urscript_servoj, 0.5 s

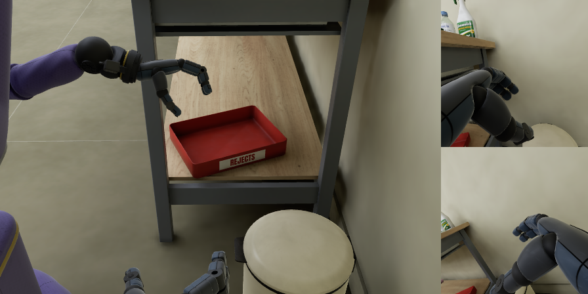R joints 30 61 -41 105 0 17 124, 546 -223 735, 11 96 -26, 98 -6 20, 83, tips 17 -11 104, 26 92 107, 7 92 107. L joints 3 13 -6 129 -5 -45 56, 541 223 706, 58 -40 -70, -79 -48 -38, 57, tips 17 -4 106, 26 -77 106, 7 -77 106. Torso joints 148. Camera 595 -554 1145, 0 81 -58, 100 -1 0
servoj([0.5166, 1.0723, -0.7156, 1.8328, 0.0035, 0.2908, 2.1621]) # right
rq_move(0) # right
set_thumb([0.017, -0.011, 0.104]) # right
set_index([0.026, 0.092, 0.107]) # right
set_middle([0.007, 0.092, 0.107]) # right
servoj([0.0581, 0.2334, -0.1125, 2.2596, -0.0789, -0.7803, 0.9728]) # left
rq_move(79) # left
set_thumb([0.017, -0.004, 0.106]) # left
set_index([0.026, -0.077, 0.106]) # left
set_middle([0.007, -0.077, 0.106]) # left
set_torso([0.148])

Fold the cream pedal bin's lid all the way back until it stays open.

servoj([0.5163, 1.0717, -0.7157, 1.8317, 0.0033, 0.2918, 2.1618]) # right
servoj([0.1708, 0.2193, -0.3277, 1.9961, -0.4927, -0.6797, 0.9983]) # left
rq_move(78) # left
set_index([0.026, -0.076, 0.106]) # left
set_middle([0.007, -0.076, 0.106]) # left
